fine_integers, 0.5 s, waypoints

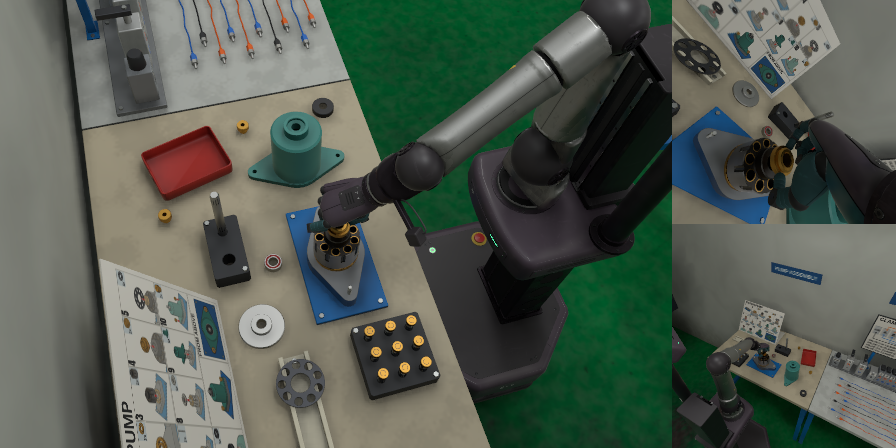R 482 36 986, 1 -26 -97, 100 1 1, 23, tips 17 20 107, 17 72 108, 6 45 63, -10 43 56, -22 42 51. Base. Camera 686 576 2022, -17 -46 -87, -96 28 4
48240,3586,98607,20741,20872,-2622,2324,1689,2019,10685,1682,7198,10770,618,4489,6288,-990,4328,5576,-2175,4172,5115,0,0,0

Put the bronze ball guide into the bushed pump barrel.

48267,3331,97864,20766,20880,-2659,836,1589,2619,10485,1770,6607,10602,618,4491,6279,-1020,4271,5585,-2100,4091,5108,4,13,0
